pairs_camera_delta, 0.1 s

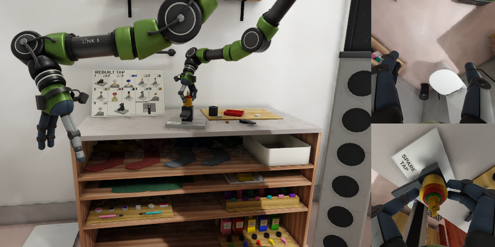R 10 -113 1360, 0 97 25, 51 -22 83, 49, tips 0 -34 130, 12 32 132, -12 32 131. L -296 61 629, -1 97 24, 81 15 -56, 126, tips 0 75 145, 12 -74 147, -12 -74 147. Base. Camera 344, 1 -97 -24

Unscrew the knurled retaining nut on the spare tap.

R: position x=+1 y=-1 z=-1 rotation rx=-0.6 ry=+31.5 rz=+8.3 grip=-1 thumb thumb_x=+0 thumb_y=+1 thumb_z=-1 index index_x=+0 index_y=-1 index_z=-1 middle middle_x=+0 middle_y=+0 middle_z=+0 | L: position x=+0 y=+0 z=+0 | base forward=+0 left=+0 turn_left=+0.0
